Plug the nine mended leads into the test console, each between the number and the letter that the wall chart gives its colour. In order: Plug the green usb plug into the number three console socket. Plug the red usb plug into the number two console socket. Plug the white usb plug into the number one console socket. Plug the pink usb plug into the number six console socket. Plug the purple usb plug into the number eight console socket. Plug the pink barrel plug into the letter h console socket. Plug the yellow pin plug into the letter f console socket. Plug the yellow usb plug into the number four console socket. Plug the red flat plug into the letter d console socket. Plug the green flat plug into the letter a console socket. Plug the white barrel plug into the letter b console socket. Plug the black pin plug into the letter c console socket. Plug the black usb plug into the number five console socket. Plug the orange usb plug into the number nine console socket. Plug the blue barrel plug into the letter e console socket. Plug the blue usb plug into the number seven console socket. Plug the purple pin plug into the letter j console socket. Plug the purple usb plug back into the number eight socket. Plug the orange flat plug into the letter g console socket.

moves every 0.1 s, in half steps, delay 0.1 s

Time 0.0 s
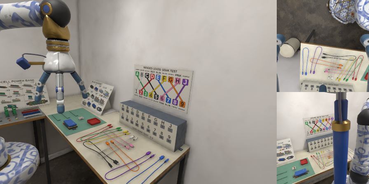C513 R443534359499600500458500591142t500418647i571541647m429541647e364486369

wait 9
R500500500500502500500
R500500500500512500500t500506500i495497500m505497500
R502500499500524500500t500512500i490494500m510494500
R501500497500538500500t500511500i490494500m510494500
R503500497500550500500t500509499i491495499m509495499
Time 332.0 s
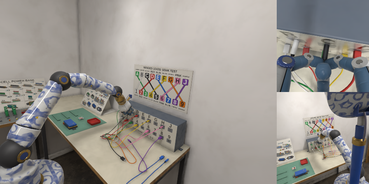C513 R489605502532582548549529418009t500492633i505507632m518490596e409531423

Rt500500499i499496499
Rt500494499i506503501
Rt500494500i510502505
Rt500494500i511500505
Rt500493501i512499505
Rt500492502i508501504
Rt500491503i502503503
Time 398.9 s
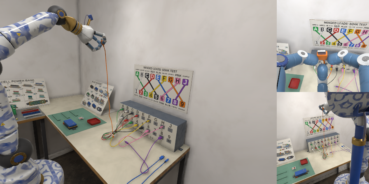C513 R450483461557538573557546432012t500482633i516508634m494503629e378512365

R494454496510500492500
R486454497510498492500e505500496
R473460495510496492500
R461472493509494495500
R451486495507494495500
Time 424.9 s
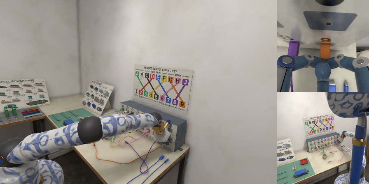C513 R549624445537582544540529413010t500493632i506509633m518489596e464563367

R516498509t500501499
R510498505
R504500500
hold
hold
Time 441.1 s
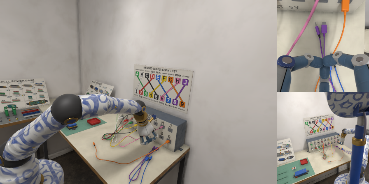C513 R523615433529591529535519408000t500493633i510502633m497505632e449540358

hold
hold
hold
hold
hold
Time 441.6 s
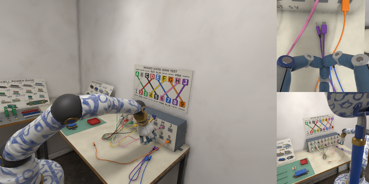C513 R523615433529591529535519408000t500493633i510502633m497505632e449540358

hold
hold
hold
hold
hold
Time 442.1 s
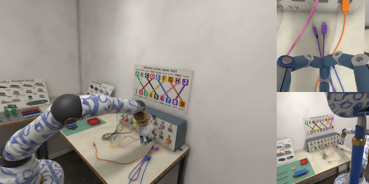C513 R523615433529591529535519408000t500493633i510502633m497505632e449540358

hold
hold
hold
hold
hold
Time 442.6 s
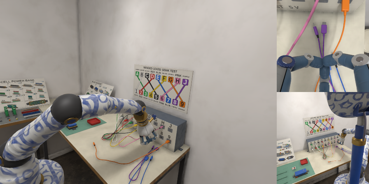C513 R523615433529591529535519408000t500493633i510502633m497505632e449540358

hold
hold
hold
hold
hold
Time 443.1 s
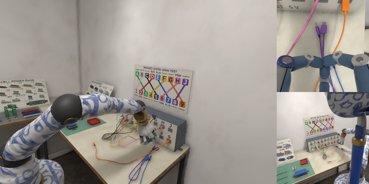C513 R523615433529591529535519408000t500493633i510502633m497505632e449540358

hold
hold
hold
hold
hold
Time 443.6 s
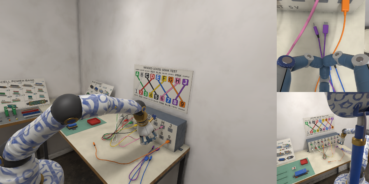C513 R523615433529591529535519408000t500493633i510502633m497505632e449540358

hold
hold
hold
hold
hold
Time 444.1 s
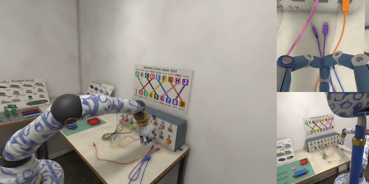C513 R523615433529591529535519408000t500493633i510502633m497505632e449540358

hold
hold
hold
hold
hold
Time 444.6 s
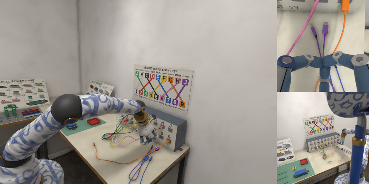C513 R523615433529591529535519408000t500493633i510502633m497505632e449540358

hold
hold
hold
hold
hold
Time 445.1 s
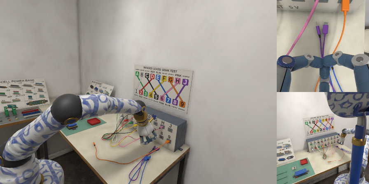C513 R523615433529591529535519408000t500493633i510502633m497505632e449540358

hold
hold
hold
hold
hold
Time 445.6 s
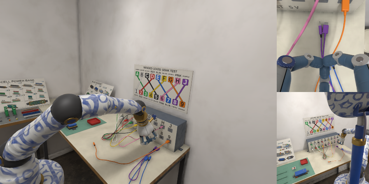C513 R523615433529591529535519408000t500493633i510502633m497505632e449540358

hold
hold
hold
hold
hold
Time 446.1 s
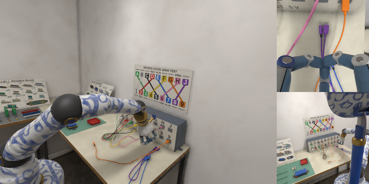C513 R523615433529591529535519408000t500493633i510502633m497505632e449540358

hold
hold
hold
hold
hold
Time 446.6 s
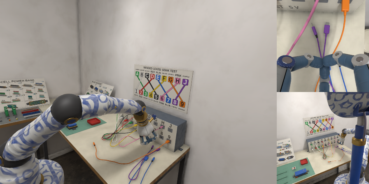C513 R523615433529591529535519408000t500493633i510502633m497505632e449540358

hold
hold
hold
hold
hold
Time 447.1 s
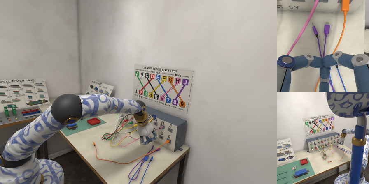C513 R523615433529591529535519408000t500493633i510502633m497505632e449540358

hold
hold
hold
hold
Ri496500498
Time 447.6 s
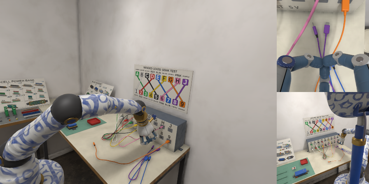C513 R523615433529591529535519408000t500493633i510502633m497505632e449540358

hold
hold
hold
hold
hold
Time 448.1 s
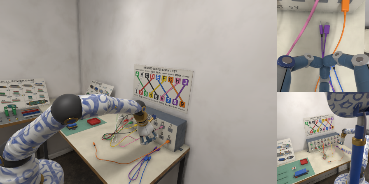C513 R523615433529591529535519408000t500493633i510502633m497505632e449540358

hold
hold
hold
hold
hold
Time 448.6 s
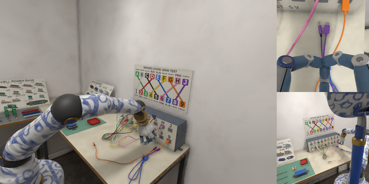C513 R523615433529591529535519408000t500493633i510502633m497505632e449540358

hold
hold
hold
hold
hold
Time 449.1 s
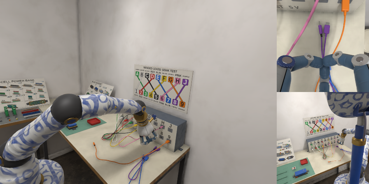C513 R523615433529591529535519408000t500493633i510502633m497505632e449540358

hold
hold
hold
hold
hold
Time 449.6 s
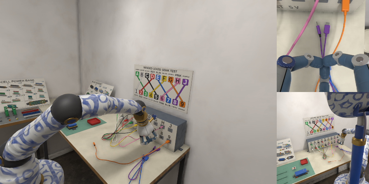C513 R523615433529591529535519408000t500493633i510502633m497505632e449540358

hold
hold
hold
hold
hold
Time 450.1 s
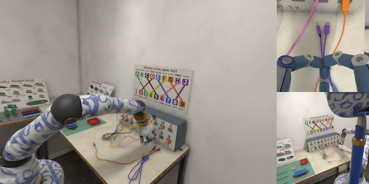C513 R523615433529591529535519408000t500493633i510502633m497505632e449540358

hold
hold
hold
hold
hold
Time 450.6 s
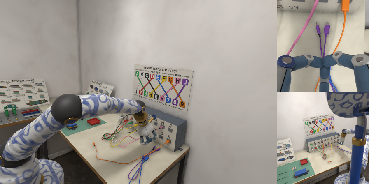C513 R523615433529591529535519408000t500493633i510502633m497505632e449540358

hold
hold
hold
hold
hold
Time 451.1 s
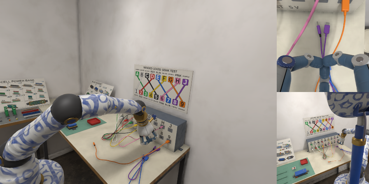C513 R523615433529591529535519408000t500493633i510502633m497505632e449540358

hold
hold
R500510506497498499500
R499520513497496497500t500498499i499501499m496499500
R499526520496494495500t500493500i503504500m491502501
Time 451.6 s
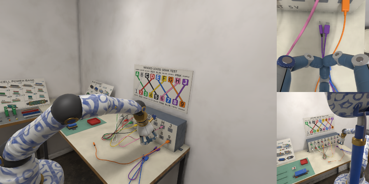C513 R523616434529591529536518408000t500493633i510502633m497505632e450541360

R497526520495494493500t500490500i505505500m488504501
R499522515495496493500m491504501
R497514510497498497500t500497500m495502500
R500506504i501501500m499500500
hold
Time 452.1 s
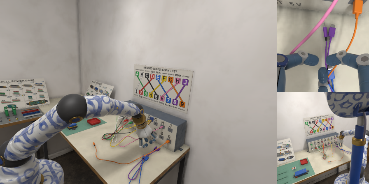C513 R522622438531591527540513409017t500483633i514507632m485509632e451542363

R500500500i499500500
Rm501500500
Rt500501500
Rm507496501
Rm512493491
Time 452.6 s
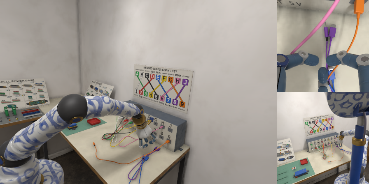C513 R522622438531591527540513409016t500484632i513507632m486508632e451542363

Rm512493490
Rm512493489
Rm510494488
Rm509494488
Rm509495487
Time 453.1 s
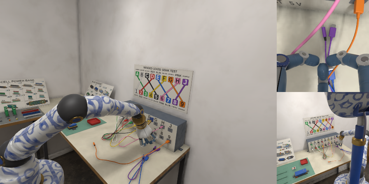C513 R522622438531591527540513409007t500485632i513507632m503498618e451542363

Rm508496487
Rm507496488
Rm506496489
Rm506496490
hold
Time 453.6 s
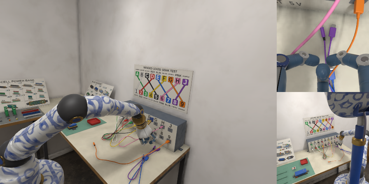C513 R522622438531591527540513409015t500485632i513507632m514492601e451542363

hold
hold
hold
hold
hold
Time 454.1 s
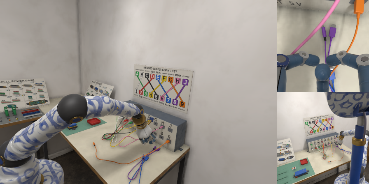C513 R522622438531591527540513409018t500485632i513507632m518490595e451542363

hold
hold
hold
hold
hold
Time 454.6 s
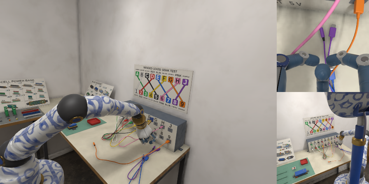C513 R522622438531591527540513409018t500485632i513507632m518490595e451542363

hold
hold
hold
hold
hold
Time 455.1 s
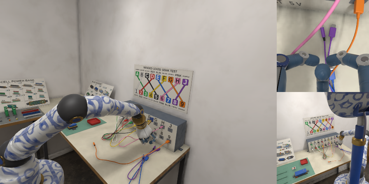C513 R522622438531591527540513409018t500485632i513507632m518490595e451542363

hold
hold
hold
hold
hold
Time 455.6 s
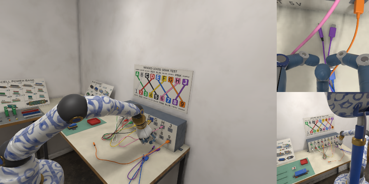C513 R522622438531591527540513409018t500485632i513507632m518490595e451542363

hold
hold
hold
hold
hold
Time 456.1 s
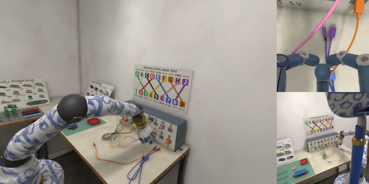C513 R522622438531591527540513409018t500485632i513507632m518490595e451542363

hold
hold
hold
hold
hold
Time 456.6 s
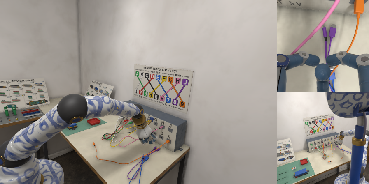C513 R522622438531591527540513409018t500485632i513507632m518490595e451542363

hold
hold
hold
hold
hold
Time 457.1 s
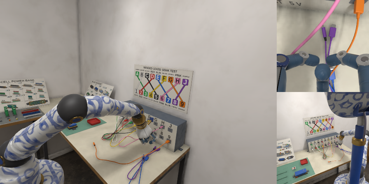C513 R522622438531591527540513409018t500485632i513507632m518490595e451542363

hold
hold
hold
hold
hold
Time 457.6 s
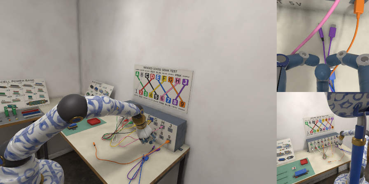C513 R522622438531591527540513409018t500485632i513507632m518490595e451542363

hold
hold
R501502502500498500500
R509522507501496504500
R518544515501494508500
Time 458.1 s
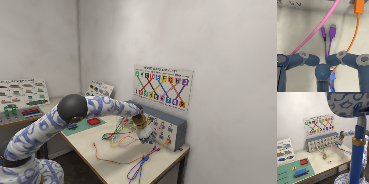C513 R522622439531591527541513410018t500485632i513507632m518490595e452543363

R520554518501492508500
R516550515500494506500
R512540508
R508530504
R503518501
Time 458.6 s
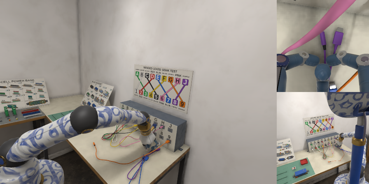C513 R527635442524593529544516411018t500485632i513507632m518490595e459553366

R500510500
R496506501498496501500
R491504505496492501500
R488502507495484504500
R483500511491476505500
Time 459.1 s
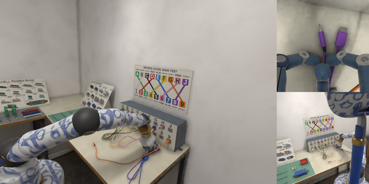C513 R525637443522593528547515413018t500485632i513507632m518490595e460555367

R481500511489468506500
R480500514489466504500
R486500509493478503500
hold
hold
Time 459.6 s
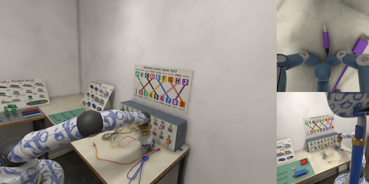C513 R521638445513596525566511426018t500485632i513507632m518490595e462558369

hold
hold
hold
hold
hold
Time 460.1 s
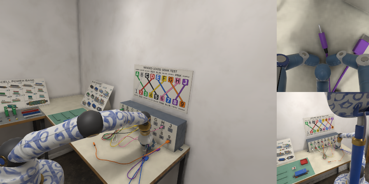C513 R521638445512596525566511426018t500485632i513507632m518490595e462558369

hold
hold
hold
hold
hold
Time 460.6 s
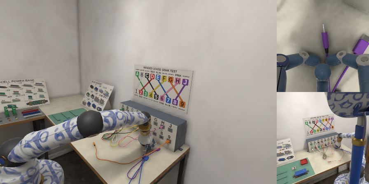C513 R521638445512596525566511426018t500485632i513507632m518490595e462558369

hold
hold
hold
hold
hold
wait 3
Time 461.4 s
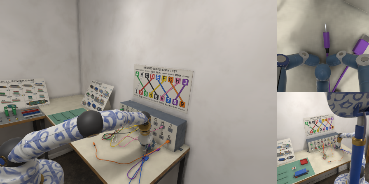C513 R521638445512596525566511426018t500485632i513507632m518490595e462558369

hold
hold
hold
hold
hold
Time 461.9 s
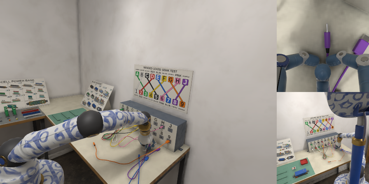C513 R521638445512596525566511426018t500485632i513507632m518490595e462558369

hold
hold
hold
hold
hold
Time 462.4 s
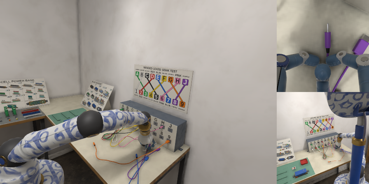C513 R521638445512596525566511426018t500485632i513507632m518490595e462558369

hold
hold
hold
hold
hold
